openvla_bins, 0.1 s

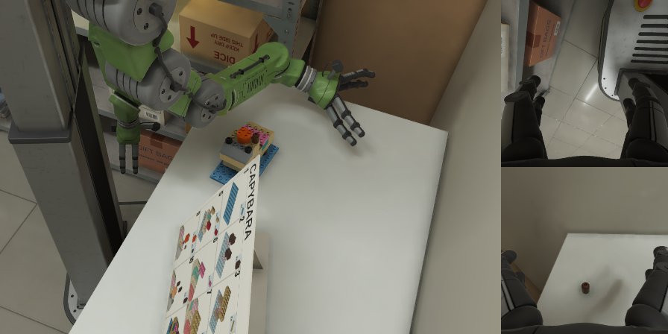R 278 -137 1316, 90 42 14, -26 76 -60, 126, tips 18 -98 129, 18 101 130, -18 100 130, -18 -100 130. L -370 -55 1700, -15 51 85, 7 86 -50, 126, tips 18 74 147, 18 -74 147, -18 -74 147, -18 74 147. Base. Camera 1815, 6 -61 -79

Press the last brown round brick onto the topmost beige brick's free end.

128 128 128 128 128 128 255 128 128 128 128 128 128 128 128 128 128 128 128 128 128 128 128 128 128 255 128 128 128 128 128 128 128 128 128 128 128 128 128 128 128
